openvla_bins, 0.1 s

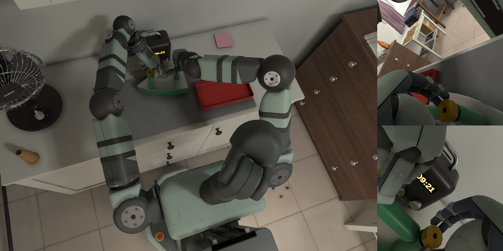R -42 -230 998, -8 31 95, -22 -93 29, 31, tips 13 18 104, 20 61 106, 5 61 105, -8 34 55. L -147 -205 979, -9 32 94, -86 -50 9, 32, tips 13 -17 104, 20 -61 106, 6 -61 105, -8 -34 55. Base. Camera 1016, 10 -32 -94

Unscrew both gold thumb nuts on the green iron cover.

128 128 128 128 128 128 93 128 128 128 128 126 128 128 127 128 128 128 128 128 128 128 128 128 128 95 129 126 128 128 130 128 128 129 128 128 128 128 128 128 128
